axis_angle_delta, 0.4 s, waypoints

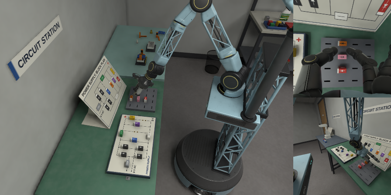R 687 109 95, 51 7 -86, 21 -98 5, 23, tips 0 -24 176, 30 125 157, 0 22 178, -30 125 157. Camera 243 1141 1127, 23 -68 -70, -94 -35 2

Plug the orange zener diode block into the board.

position: 0.4 -0.4 -0.1; rotation: -0.90 -0.22 -0.39 0.5; gripper: 2.3; thumb: 0.0 0.0 0.0; index: 0.0 0.0 0.0; middle: 0.0 0.0 0.0; ring: 0.0 0.0 0.0
